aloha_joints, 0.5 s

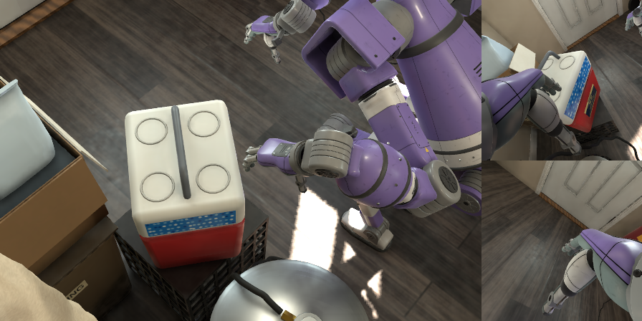R joints 123 11 -108 112 -145 88 -70, 507 65 483, 0 0 -100, 100 0 0, 96, tips 15 -12 123, 21 106 124, 4 106 125, -13 107 122. L joints -23 14 118 127 114 -97 -27, 115 465 729, 0 0 -100, -99 -13 0, 96, tips 15 12 123, 22 -106 124, 4 -106 125, -13 -107 122. Torso joints 81. Camera -227 946 1755, 35 -38 -86, -73 -68 0
[-0.399, 0.246, 2.068, 2.221, 1.983, -1.688, -0.471, 1.00, 0.015, 0.012, 0.123, 0.022, -0.106, 0.124, 0.004, -0.106, 0.125, -0.013, -0.107, 0.122, 2.151, 0.190, -1.886, 1.948, -2.537, 1.536, -1.215, 1.00, 0.015, -0.012, 0.123, 0.021, 0.106, 0.124, 0.004, 0.106, 0.125, -0.013, 0.107, 0.122, 0.081]

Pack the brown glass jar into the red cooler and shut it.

done
